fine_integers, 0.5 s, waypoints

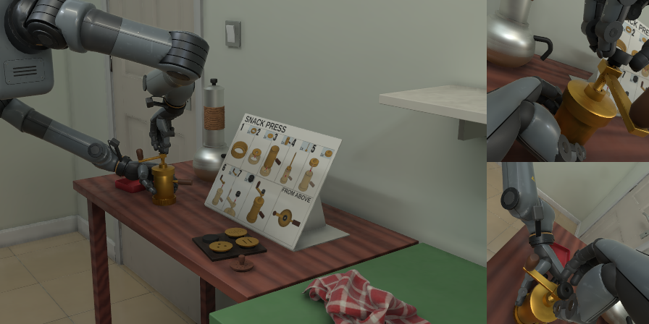R 481 -85 169, 0 -1 -100, 30 95 -1, 33, tips 16 22 123, 26 71 124, 6 72 124, -13 41 67. L 484 -82 42, -14 -87 -47, -99 16 0, 49, tips 17 -13 123, 26 -79 125, 6 -80 125, -14 -43 57. Base. Camera -669 -1480 616, 71 66 -27, 68 -73 0
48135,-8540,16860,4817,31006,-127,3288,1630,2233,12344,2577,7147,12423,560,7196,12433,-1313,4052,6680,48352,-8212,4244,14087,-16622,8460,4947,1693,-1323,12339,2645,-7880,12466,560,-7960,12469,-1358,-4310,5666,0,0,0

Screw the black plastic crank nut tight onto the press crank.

48108,-8481,17008,-9543,29936,-25,3333,1642,2189,12345,2566,7097,12418,560,7195,12438,-1315,4052,6692,48362,-8253,4239,14080,-16604,8464,3464,2231,-5624,11012,2444,-5672,11968,560,-5672,11826,-1349,-4319,5668,3,0,1
